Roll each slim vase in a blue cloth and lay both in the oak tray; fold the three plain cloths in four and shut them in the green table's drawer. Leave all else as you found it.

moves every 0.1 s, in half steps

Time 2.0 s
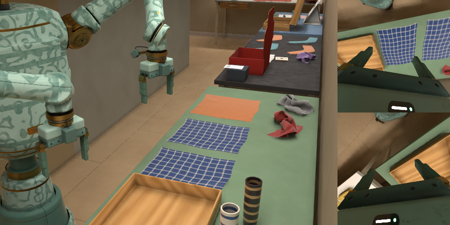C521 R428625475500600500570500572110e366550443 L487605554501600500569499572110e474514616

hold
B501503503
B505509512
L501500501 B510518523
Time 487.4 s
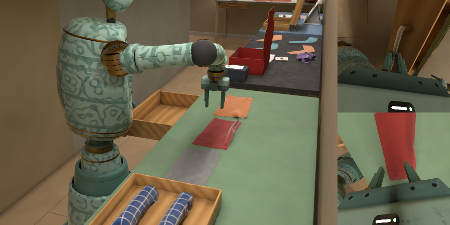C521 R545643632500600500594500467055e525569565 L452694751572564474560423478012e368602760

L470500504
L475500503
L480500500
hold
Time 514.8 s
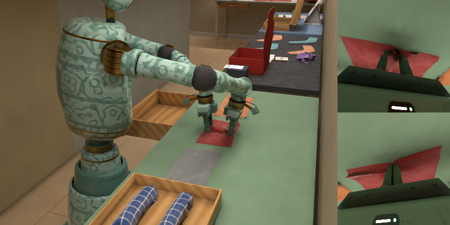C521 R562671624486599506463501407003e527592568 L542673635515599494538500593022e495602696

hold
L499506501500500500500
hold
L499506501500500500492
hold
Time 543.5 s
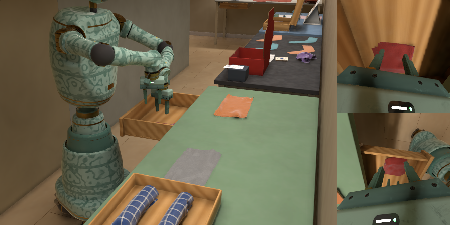C521 R478656677500600509400500500055e432583619 L489688724501600500583499444051e491618794

L487546504499520499500
L489542503499520499503
L490538504499518499500
L492528503499512499500
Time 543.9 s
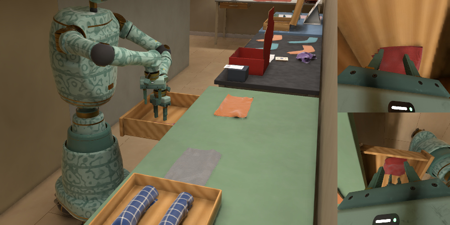C521 R478656677500600509400500500055e432583619 L487698725501600499574498432054e488623794

L496516501499506499500
L500504500500502500500
hold
hold
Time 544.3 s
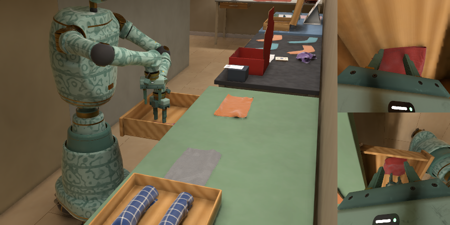C521 R478656677500600509400500500055e432583619 L486700725501600499572498430054e488624794

L499502501
L499506501
L500510500
L500512500
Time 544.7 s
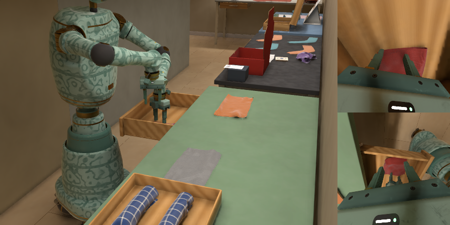C521 R478656677500600509400500500055e432583619 L486702725501600499572498430054e487625794

L499512501
L499512501
L500508500
L500506500
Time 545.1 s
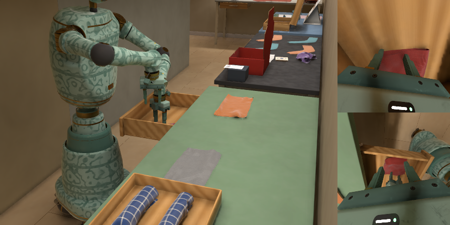C521 R478655677500600509400500500055e432583619 L486703725501600499572498430054e486626794

L500508500
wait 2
L503506500499494499504
L507504499500486500507
L507504499500486500500
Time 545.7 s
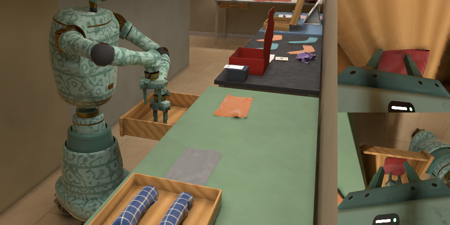C521 R478656677500600509400500500055e432583619 L487703725501600498574498432061e486626793

L506504500500490500504
L506504500500492500500
L506504500500492500504
L506504500500492500500
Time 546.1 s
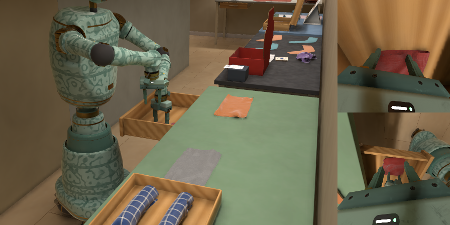C521 R478656677500600509400500500055e432583619 L488703724501600499579498439069e486626793

L504504501500492500504
L504504501501494499500
L504504501501494499504
hold
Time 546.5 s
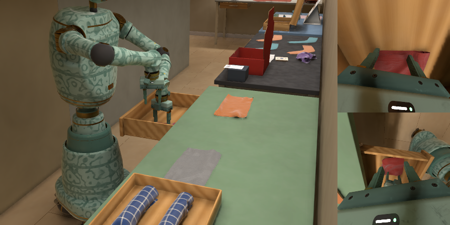C521 R478656677500600509400500500055e432583619 L489703724501600499582498442076e486626793

L501504501500498500500
L501504501500498500500
hold
hold
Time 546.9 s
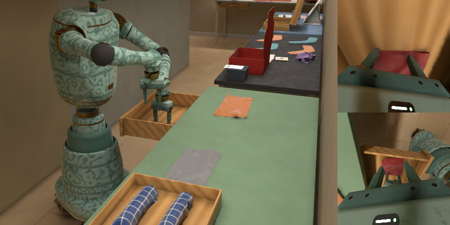C521 R478656677500600509400500500055e432583619 L489703724501600499582499443076e486626793

hold
L500500500
L500494500
L500486500
L501478501500500500497
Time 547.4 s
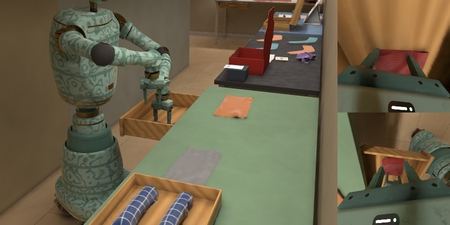C521 R478656677500600509400500500055e432583619 L489701724501600499582499443077e487625793

L500470503
L499462501500498500496
L500450503500496500500
L501436504501492501496
